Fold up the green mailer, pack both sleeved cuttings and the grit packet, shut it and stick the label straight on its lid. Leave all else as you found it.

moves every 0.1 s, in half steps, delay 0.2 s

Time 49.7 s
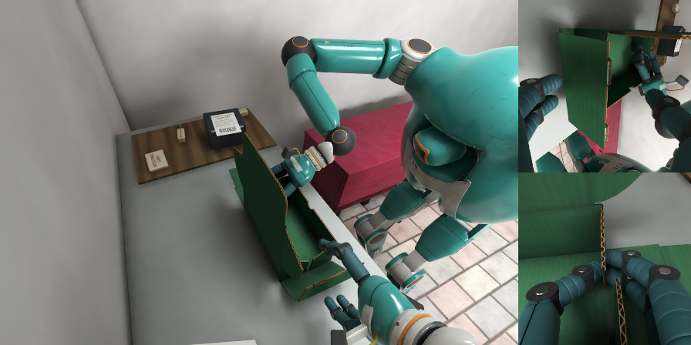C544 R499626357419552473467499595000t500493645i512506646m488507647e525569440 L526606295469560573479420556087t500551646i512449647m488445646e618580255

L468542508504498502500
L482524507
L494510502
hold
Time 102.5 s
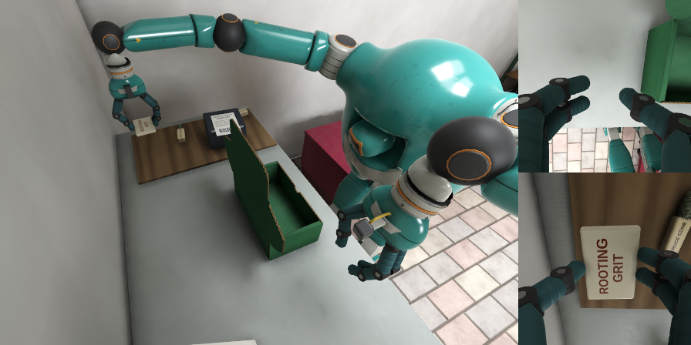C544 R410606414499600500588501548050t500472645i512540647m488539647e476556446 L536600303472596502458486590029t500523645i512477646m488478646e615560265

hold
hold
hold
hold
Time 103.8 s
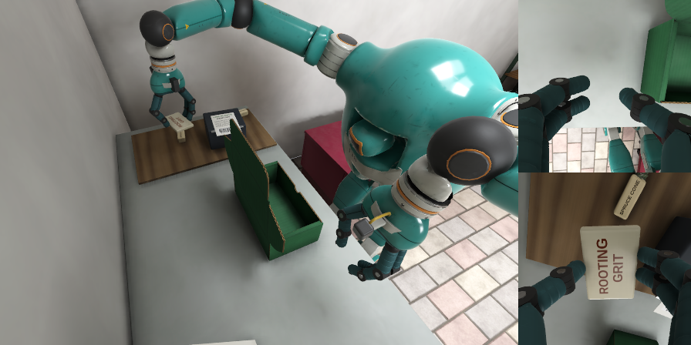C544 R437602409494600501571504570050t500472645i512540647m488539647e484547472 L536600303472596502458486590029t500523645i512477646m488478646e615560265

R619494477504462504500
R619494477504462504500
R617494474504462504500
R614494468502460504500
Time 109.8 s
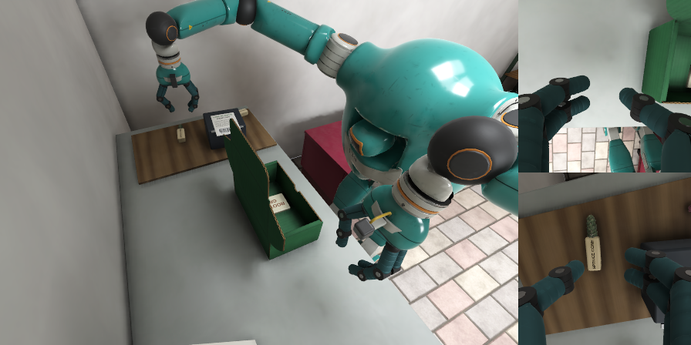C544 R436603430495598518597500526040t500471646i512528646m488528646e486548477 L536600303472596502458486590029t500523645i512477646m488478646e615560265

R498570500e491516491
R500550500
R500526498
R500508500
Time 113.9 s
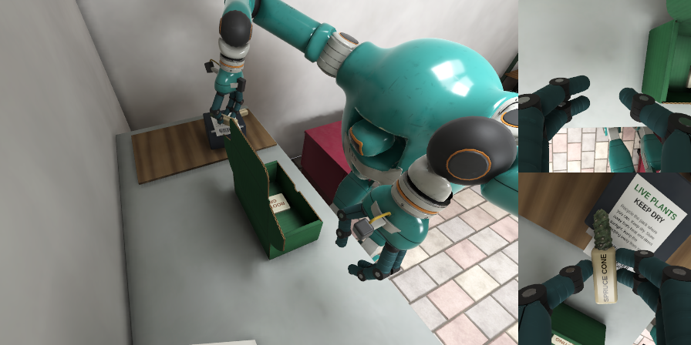C544 R476600408479598504551507586020t500481645i512518647m488518647e490543481 L536600303472596502458486590029t500523645i512477646m488478646e615560265

R571496415496452502500
R557500404496458502500
R545502396498462502500e481484395
R542500392498464502500e489482394
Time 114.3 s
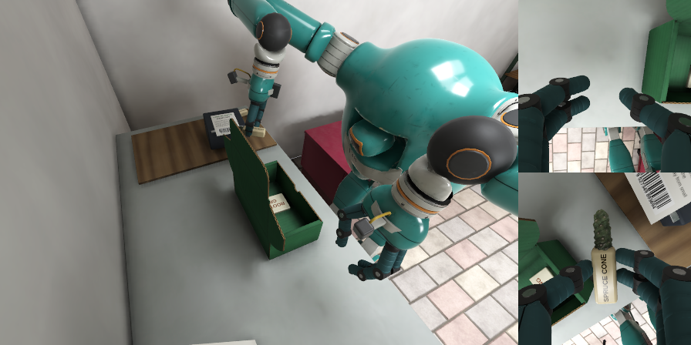C544 R493599391477597494515509598020t500481645i512518647m488518647e486538469 L536600303472596502458486590029t500523645i512477646m488478646e615560265

R540500392498464502500
R542502392496464502500
R540502394496464502500
R539504396496462502500e512504405
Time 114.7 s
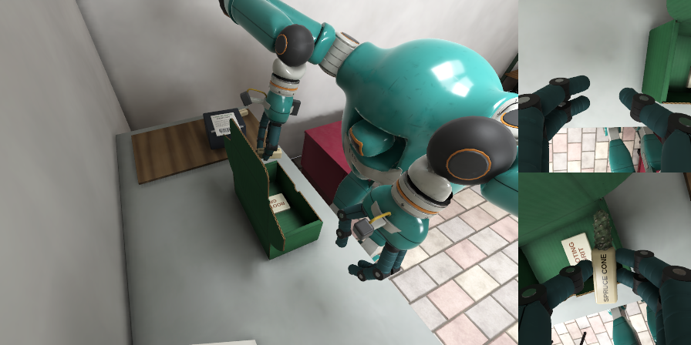C544 R503599368478597487487510599020t500481645i512518647m488518647e483535446 L536600303472596501458486590029t500523645i512477646m488478646e615560265

R537518403498466504500e513510413
R531538417498472504500e510522425
R520568448498482502500e502536446
R508584479
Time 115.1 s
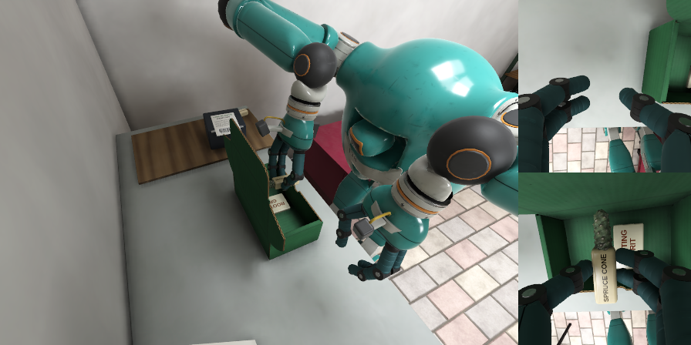C544 R511602346480596481462511592020t500481645i512518647m488518647e485537425 L536600303472596502458486590029t500523645i512477646m488478646e615560265

R500588498
R500578502
R500560502
R502542500t500505499i500496499m500496499
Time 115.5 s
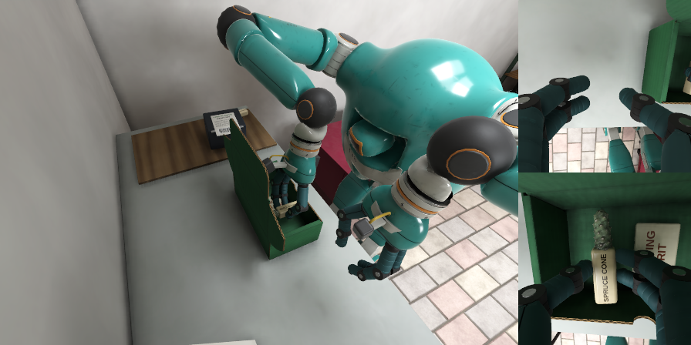C544 R512619341481596479457511590020t500481645i512518647m488518647e485546416 L536600303472596502458486590029t500523645i512477646m488478646e615560265

R500522500t500502500i500499500m500499500
Rt500499500i500501500m500501500
Rt500498500i500502500m500502500
Rt500497500i500503500m500504500
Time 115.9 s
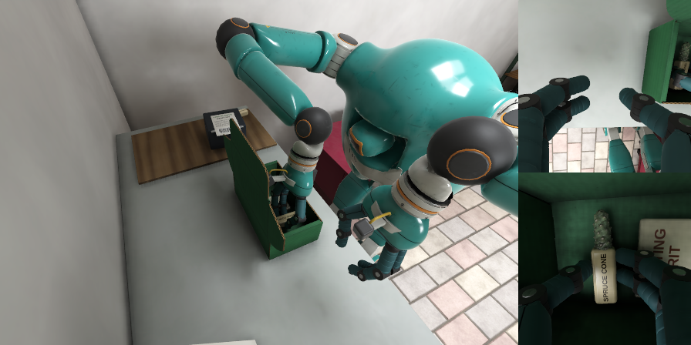C544 R513627341481596479457511590021t500481646i512518647m488518647e484551414 L536600303472596502458486590029t500523645i512477646m488478646e615560265

Rt500496500i500504500m500505500
Ri500504500
hold
hold
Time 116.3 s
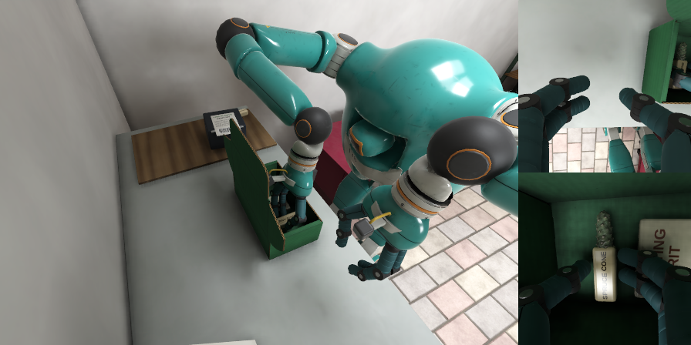C544 R513627341481596479457512590028t500477646i512522647m488523647e483551414 L536600303472596502458486590029t500523645i512477646m488478646e615560265

hold
R500498500
R500484500
R500466500
R500440502e507464513
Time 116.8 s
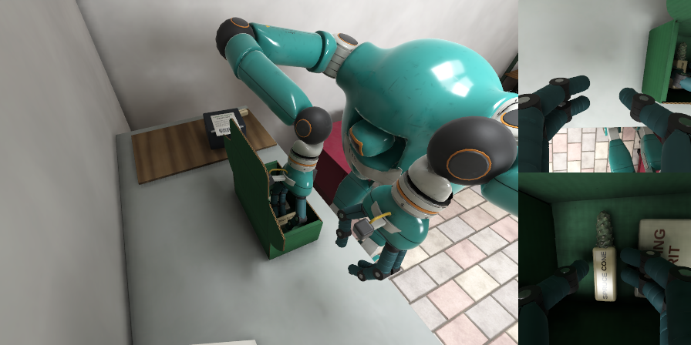C544 R513627341481596479457511590031t500475646i512524647m488524647e484551414 L536600303472596502458486590029t500523645i512477646m488478646e615560265

R498418500m500500499e510450517
R500408498
R497414508t500497500i500503500m500502500
R481444546502498500500t500495499i500504499m500504500
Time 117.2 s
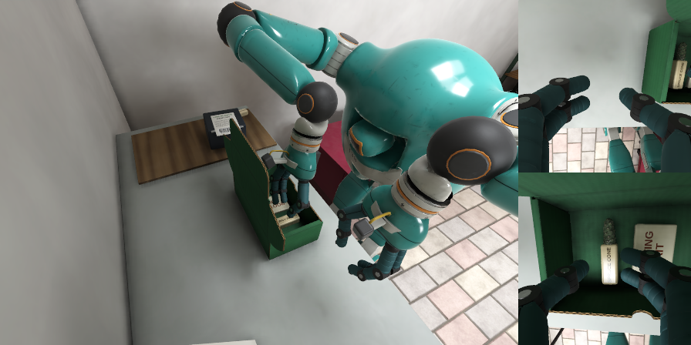C544 R512613341481596479457512590031t500475646i512524647m488524647e485544417 L536600303472596502458486590029t500523645i512477646m488478646e615560265

R465478587504496498500
R456496608504496498500e478498612
R456496610504496500500t500499500e485500619
R458496608504496500500e495504620
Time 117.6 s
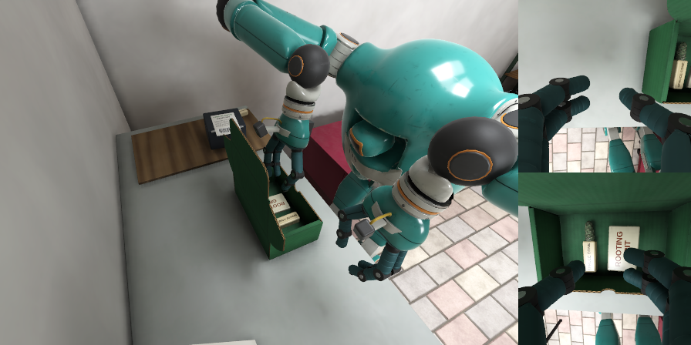C544 R508602354482596480456510589039t500471645i512527646m488527647e483539428 L536600303472596502458486590029t500523645i512477646m488478646e615560265

R458498608506498501500e503508621
R458498608506498501500e513512622
R458496608504496498500e527512624
R456496608506496499500
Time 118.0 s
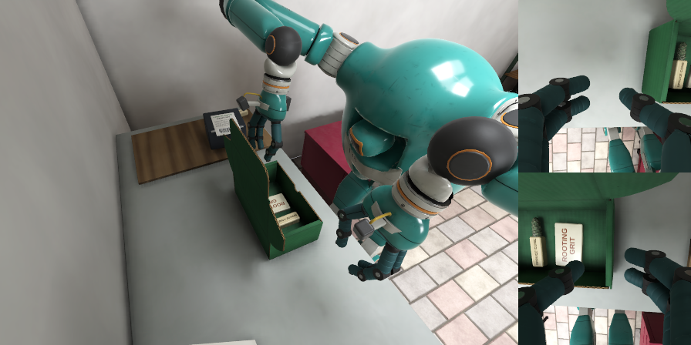C544 R498602377482597482454508588040t500471645i512528646m488528647e482540455 L536600303472596502458486590029t500523645i512477646m488478646e615560265

R456496608506498501500
R460498610506498501500
R464498611504496500500
R468498611504496500500
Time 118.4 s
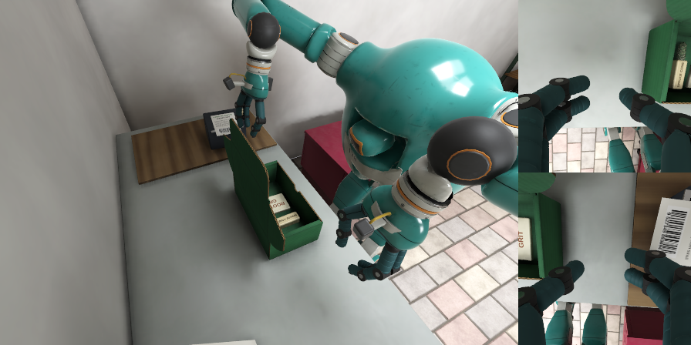C544 R489601401483597484451506587040t500471645i512528646m488528647e490543482 L536600303472596502458486590029t500523645i512477646m488478646e615560265

R470500611506498501500
R474502612506498501500
R478504614504498500500e593528572
R481504617504496500500e594532562
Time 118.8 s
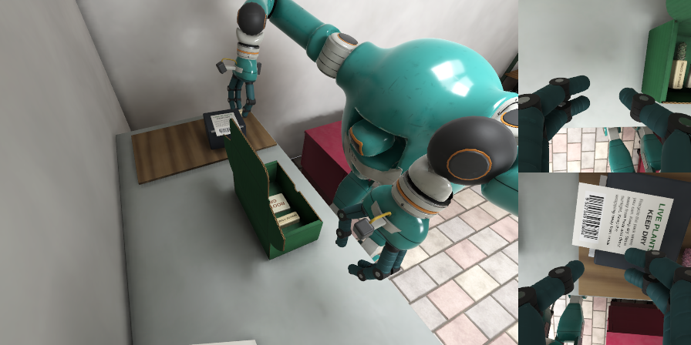C544 R483601425484598487449503586040t500471645i512528646m488528647e506548504 L536600303472596502458486590029t500523645i512477646m488478646e615560265

R484504615504496500500e591532552
R486506615506498501500e588526542
R486506607504498500500e579522531
R493504568504498500500
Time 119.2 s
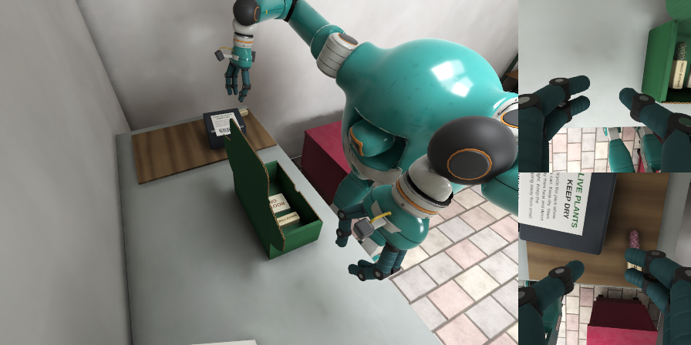C544 R479602450484598488447502585040t500471645i512528646m488528647e527555518 L536600303472596502458486590029t500523645i512477646m488478646e615560265

R497502524
hold
hold
R501540492
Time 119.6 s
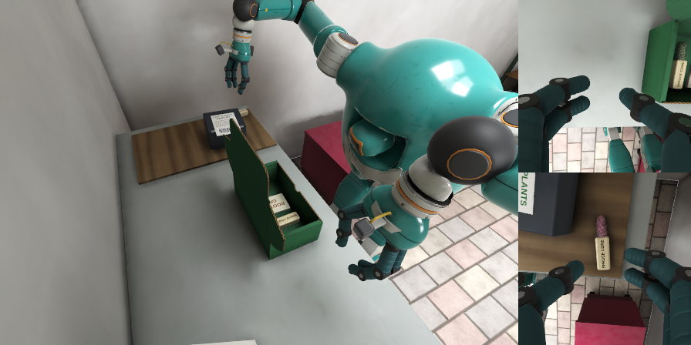C544 R478603462484598490446500584040t500471645i512528646m488528647e538558522 L536600303472596502458486590029t500523645i512477646m488478646e615560265

R501578488500498500500
R501592492e500500500
R500584496e496502500
R500566498e496500500
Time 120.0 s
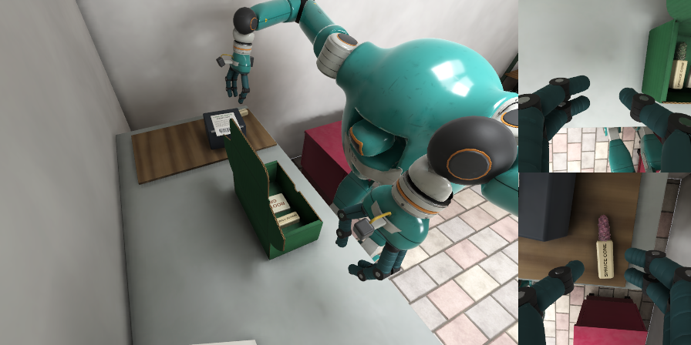C544 R478611461484598490446500584040t500471645i512528646m488528647e538557522 L536600303472596502458486590029t500523645i512477646m488478646e615560265

R500546500
R500524500
R500508500
hold
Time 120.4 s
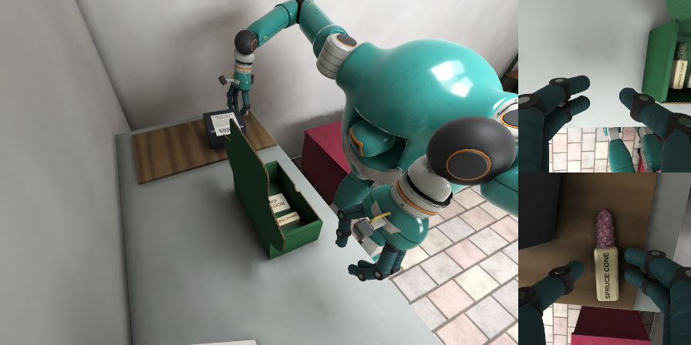C544 R478626460484598490446500584040t500471645i512528646m488528647e537557521 L536600303472596502458486590029t500523645i512477646m488478646e615560265

hold
Rt500504500i500497500m500496500
Rt500505500i500496500m500495500
Rm500495500
Rt500505500i500496500m500495500
Rt500505500i500496500m500495500
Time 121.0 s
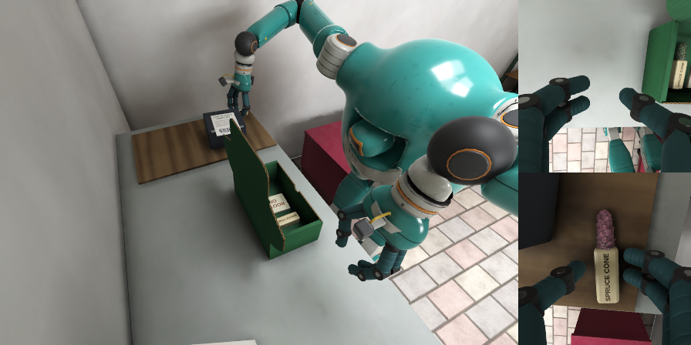C544 R478627460484598490446500584035t500473645i512526646m488526647e537557521 L536600303472596502458486590029t500523645i512477646m488478646e615560265

Ri500496500m500495500
Rt500504500i500496500m500495500
Rt500504500i500496500m500495500
Rt500502500i500496500m500495500
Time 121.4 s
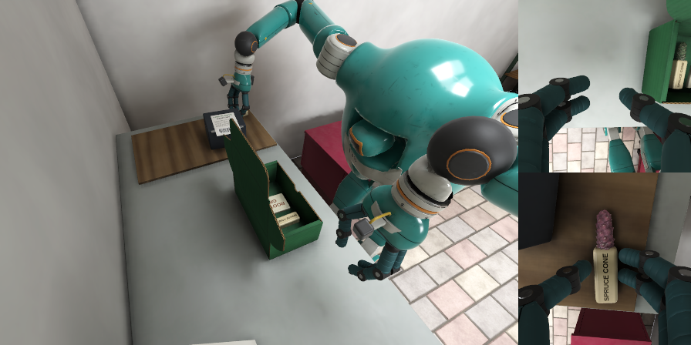C544 R478627460484598490446500584025t500479645i512521646m488520647e537557521 L536600303472596502458486590029t500523645i512477646m488478646e615560265

Rt500501500i500501500m500499500
Rt500504498i500498499m500497498
Rt500506498i500497499m500496498
hold
Ri500496499m500495498
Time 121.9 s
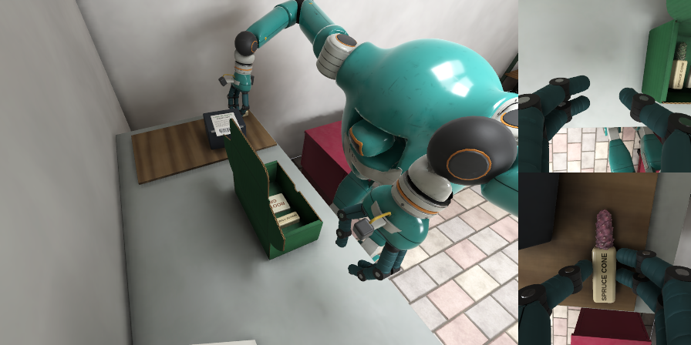C544 R478627460484598490446500584022t500480646i512520646m488518647e537557521 L536600303472596502458486590029t500523645i512477646m488478646e615560265

R500496500
R500480500m500495499
R500460500
R500438500
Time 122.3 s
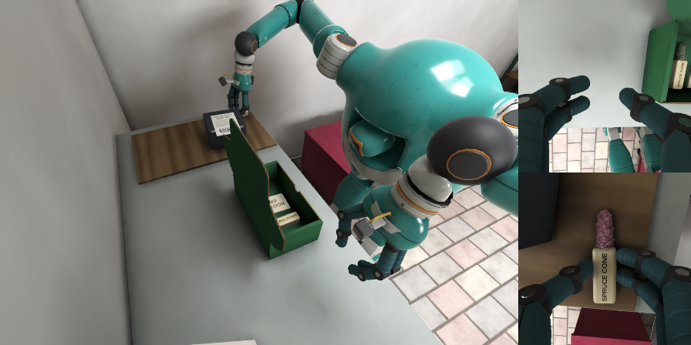C544 R478627460484598490446500584020t500481645i512519646m488518646e537557521 L536600303472596502458486590029t500523645i512477646m488478646e615560265

R500420500e502508502
R500412500e498508502
R498416500e490502499
R500450500
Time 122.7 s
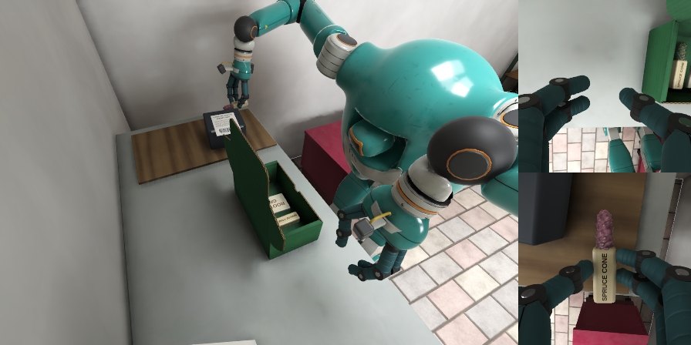C544 R478614460484598490446500584020t500481645i512519646m488518647e538557522 L536600303472596502458486590029t500523645i512477646m488478646e615560265

R500482500
hold
hold
hold
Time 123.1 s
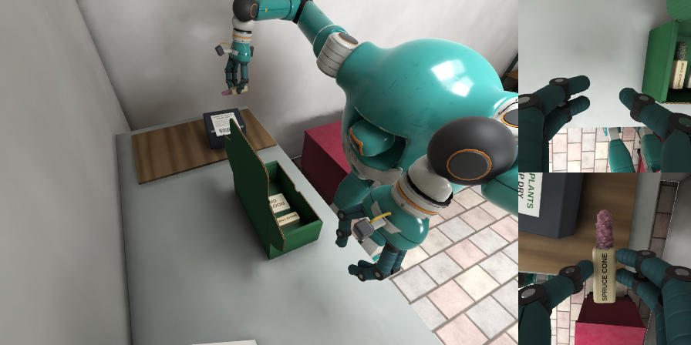C544 R478602460484598490446500584020t500481645i512519646m488518647e537557522 L536600303472596502458486590029t500523645i512477646m488478646e615560265

hold
R500502500
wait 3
R505498452500502500500
R510494405498504502500
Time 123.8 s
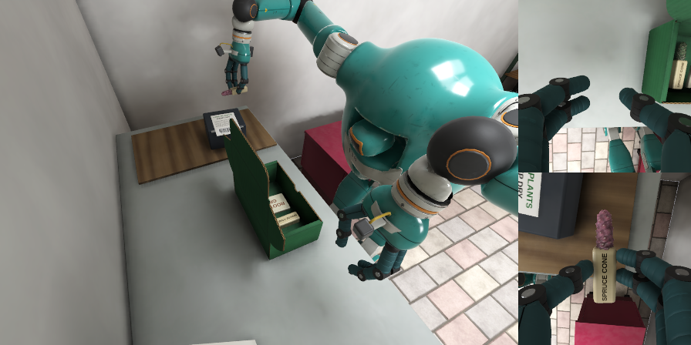C544 R478603460484598490446500584020t500481645i512519646m488518647e537557522 L536600303472596502458486590029t500523645i512477646m488478646e615560265

R515492383498504502500
R517492383498506502500
R516494385
R516494387498504502500
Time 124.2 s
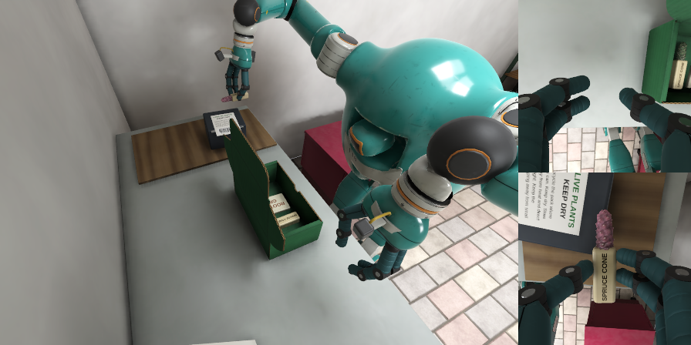C544 R479602444483598490448500585020t500481645i512519646m488518647e524553517 L536600303472596502458486590029t500523645i512477646m488478646e615560265

R520494388498506502500
R526496388498508502500
R532498389498508502500e421474391
R538500391498506502500e434472386
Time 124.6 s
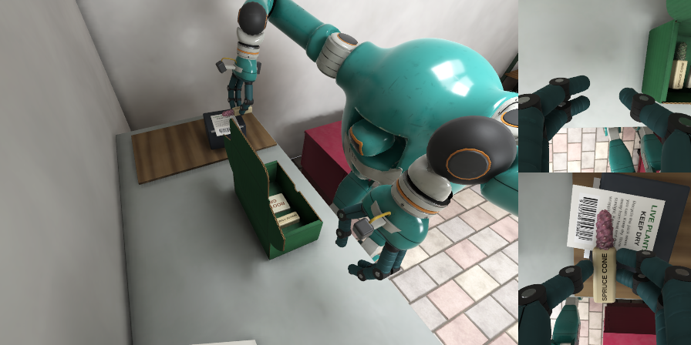C544 R483600420481598490451499587020t500481645i512519646m488518647e503547500 L536600303472596501458486590029t500523645i512477646m488478646e615560265

R540500394498506504500e446472382
R542502392496508504500
R542502392496508502500
R542500394
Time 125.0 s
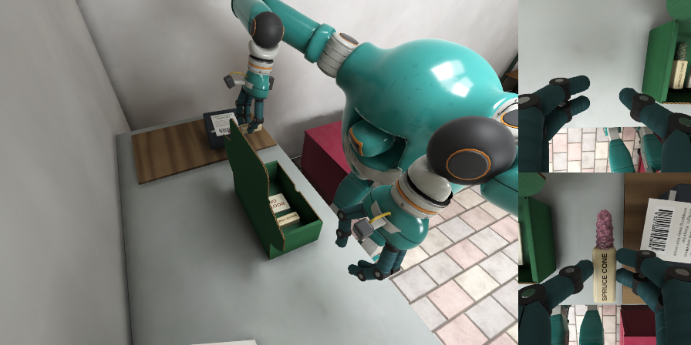C544 R491600396478597490456499590020t500481645i512519646m488518647e487542475 L536600303472596501458486590029t500523645i512477646m488478646e615560265

R542500394498502500500e494482371
R542502394
R539518402
R533540417500500500500
